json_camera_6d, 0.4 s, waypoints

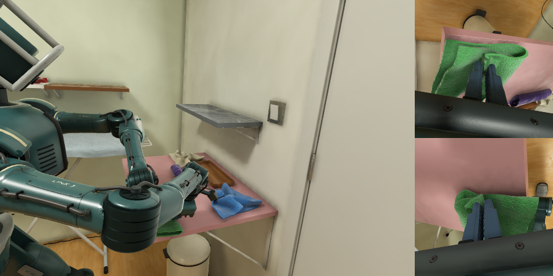R -107 258 789, -35 73 58, 28 68 -68, 4. L -184 261 752, -6 70 71, -42 -66 62, 7. Base. Camera 490, 7 -96 -26
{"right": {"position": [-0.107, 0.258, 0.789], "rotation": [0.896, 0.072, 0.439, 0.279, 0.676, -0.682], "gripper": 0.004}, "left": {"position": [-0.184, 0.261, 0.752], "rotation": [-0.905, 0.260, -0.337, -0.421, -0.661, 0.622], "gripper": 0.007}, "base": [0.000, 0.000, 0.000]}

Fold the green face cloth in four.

{"right": {"position": [-0.106, 0.260, 0.787], "rotation": [0.898, 0.072, 0.434, 0.276, 0.677, -0.683], "gripper": 0.001}, "left": {"position": [-0.184, 0.262, 0.752], "rotation": [-0.905, 0.259, -0.338, -0.421, -0.661, 0.621], "gripper": 0.008}, "base": [0.000, 0.000, 0.000]}
